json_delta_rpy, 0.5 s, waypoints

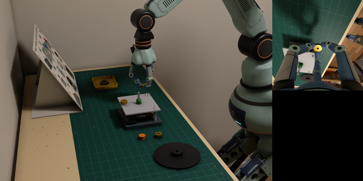R 458 37 84, 0 0 -100, -95 31 0, 19, tips 0 -17 146, 16 9 146, -15 9 146. Base. Camera 779 1306 621, -20 -90 -40, -97 23 -3

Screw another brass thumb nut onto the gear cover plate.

{"arm": {"position": {"x": 6.1, "y": 52.9, "z": 6.8}, "rotation": {"roll": 0.2, "pitch": 0.5, "yaw": 11.2}, "grip": 0.03, "thumb": {"thumb_x": 0.0, "thumb_y": 10.7, "thumb_z": -5.1}, "index": {"index_x": -14.6, "index_y": -8.4, "index_z": -8.1}, "middle": {"middle_x": 13.5, "middle_y": -7.3, "middle_z": -7.4}}}
